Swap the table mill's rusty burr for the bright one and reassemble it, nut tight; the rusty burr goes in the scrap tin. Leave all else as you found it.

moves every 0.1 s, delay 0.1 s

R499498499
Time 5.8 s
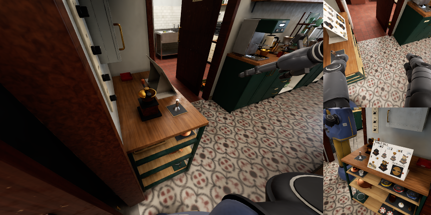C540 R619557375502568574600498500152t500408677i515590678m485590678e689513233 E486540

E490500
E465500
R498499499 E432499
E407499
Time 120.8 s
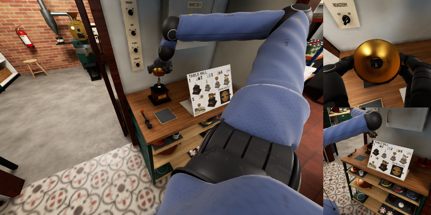C540 R497583447482568571597501523101t500435676i515563678m485553678e618510380 E454540

hold
hold
hold
hold
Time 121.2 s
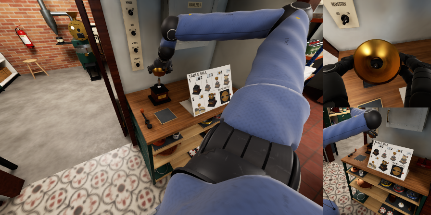C540 R497583448483568571597500523101t500435676i515563678m485553678e618509380 E454540

hold
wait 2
R499497497
hold
hold
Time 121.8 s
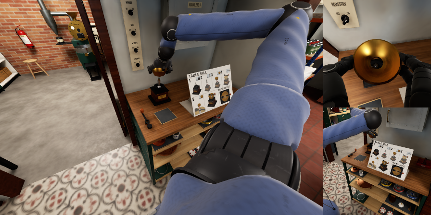C540 R497583447483568571597500523101t500435676i515563678m485553678e618509380 E454540

hold
R499502498501500500500e502503500
R497507498501500499500e497497501
R497509498501500498500e494492501
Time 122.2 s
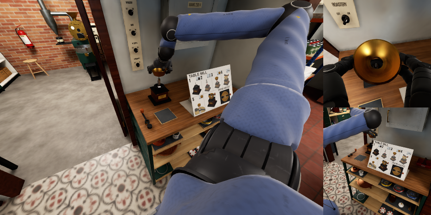C540 R497584447484568571597500523101t500435676i515563678m485553678e616506380 E454540

R498511498501500498500e495494501
R499519498501500499500e498505504
R500527498e501515507
R501530498e502520508
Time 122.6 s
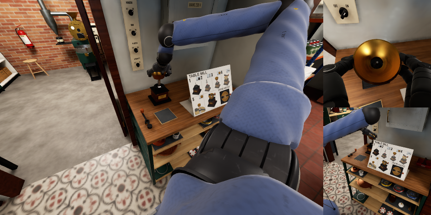C540 R496592447485568572597497523101t500435676i515563678m485553678e613504382 E454540

R500528498
R499520498
R499513498
R500510497
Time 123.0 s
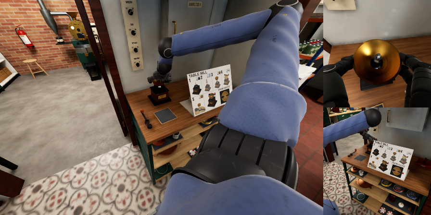C540 R496603447485568572597498523101t500435676i515563678m485553678e611508384 E454540

R501508498
R500504498
hold
hold
